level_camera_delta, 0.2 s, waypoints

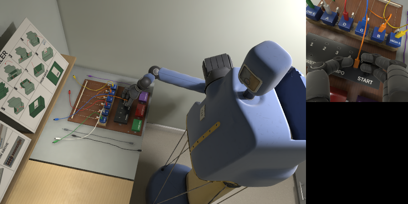R -27 1503 989, -49 87 0, -9 -6 99, 19, tips 0 -21 159, 15 20 160, -15 20 160. Base. Camera 1557, 10 83 55, 99 -12 0

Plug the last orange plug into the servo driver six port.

R500501500500500500498t500503500i500498500m500497500 B500500500
